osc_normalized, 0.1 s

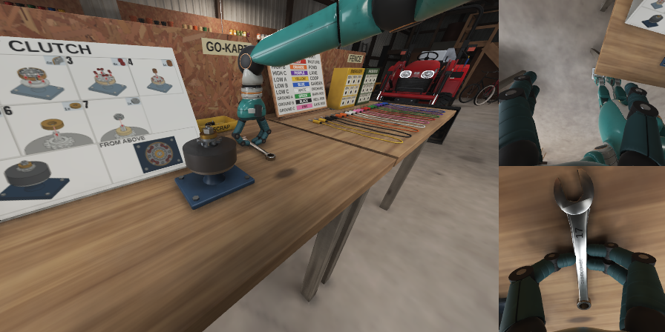R 522 -438 0, -1 0 -100, -30 -95 1, 13, tips 0 -16 129, 12 14 130, -12 14 131. L 445 356 427, 0 0 -100, 0 -100 0, 126, tips 0 75 145, 12 -74 147, -12 -74 147. Base. Head -46 30. Camera 171 -65 213, 60 -62 -50, -72 -70 0

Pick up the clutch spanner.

[-0.001, 0.000, 0.008, 0.000, 0.000, 0.000, 0.86, 0.000, 0.000, 0.000, 0.000, 0.000, 0.000, 0.000, 0.000, 0.000, 0.000, 0.000, 0.000, 0.000, 0.000, 0.000, -1.00, 0.000, 0.000, 0.000, 0.000, 0.000, 0.000, 0.000, 0.000, 0.000, 0.000, 0.000, 0.000, 0.000, 0.000]
